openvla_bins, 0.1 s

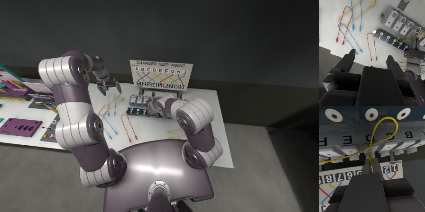R -64 -53 958, -8 -35 93, -99 10 -5, 11. L -317 -93 731, 0 53 85, 99 -13 8, 94. Base. Camera 907, 0 -53 -85

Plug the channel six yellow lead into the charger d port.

127 129 129 128 128 128 0 128 128 128 128 128 128 255 128 128 128
